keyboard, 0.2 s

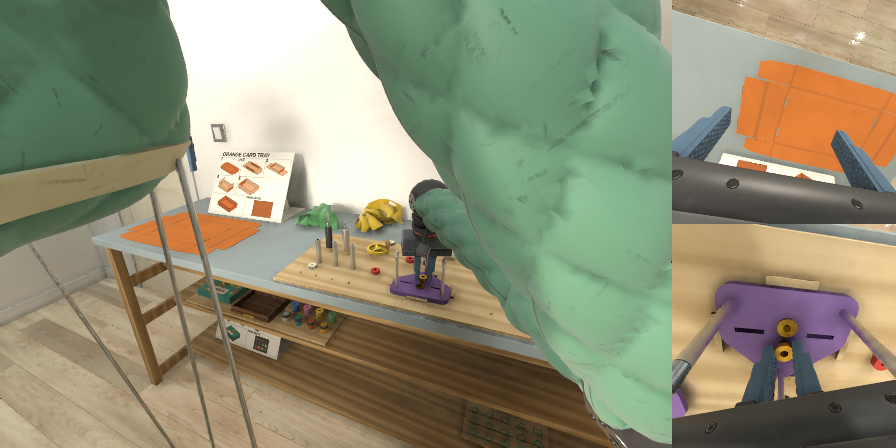R 195 413 698, 2 99 17, -99 0 12, 19. L -513 170 1028, 0 100 0, -91 0 42, 110. Base. Camera 458, -2 36 93, 100 5 0

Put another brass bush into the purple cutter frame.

R> f2 w1 x18
